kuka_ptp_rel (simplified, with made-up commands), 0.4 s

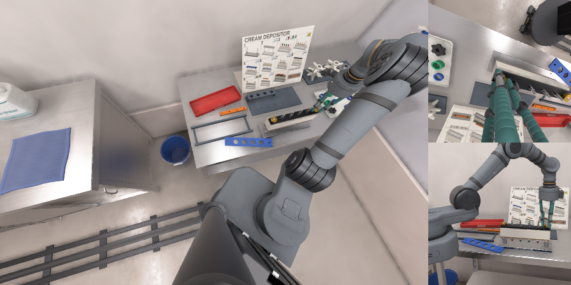R joints -7 7 41 81 -19 69 48, 647 24 144, 0 0 -100, -92 -40 0, 28. Torso joints 738. Base. Camera -15 201 766, 29 21 -93, 59 -81 0

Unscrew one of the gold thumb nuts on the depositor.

PTP_REL {A1 5.90, A2 -7.96, A3 -0.27, A4 0.49, A5 0.26, A6 -0.46, A7 -45.04}
GRIP(15.3)
